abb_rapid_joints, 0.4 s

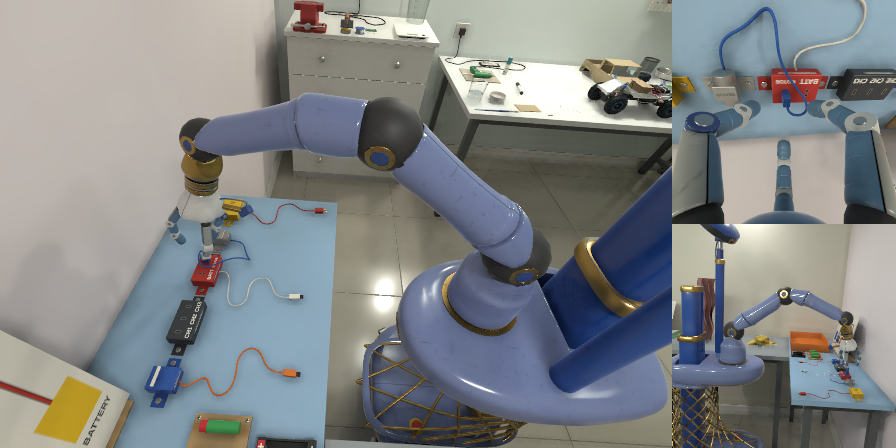R joints 0 46 -17 67 26 59 -86, 684 -68 86, 22 13 -97, 43 88 22, 60, tips 0 -39 147, 33 19 147, -33 19 147. Torso joints 448. Base. Camera 389 373 635, -1 -69 -72, -100 -5 6
MoveAbsJ [0.4,46.2,-17.4,67.4,26.3,58.8,-86.3], vmax, fine, tool0;
g_MoveTo 60.5;
Set_thumb [0.0,-38.8,146.7];
Set_index [33.2,19.1,146.7];
Set_middle [-32.6,18.7,147.0];
Set_torso [448.2];
Set_base [0.0,0.0,0.0];

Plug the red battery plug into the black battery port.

MoveAbsJ [2.1,39.8,-20.2,73.0,25.2,61.2,-81.9], vmax, fine, tool0;
g_MoveTo 63.8;
Set_thumb [0.0,-39.9,147.0];
Set_index [34.8,20.4,146.5];
Set_middle [-34.4,19.7,146.9];
Set_base [0.2,0.0,0.0];
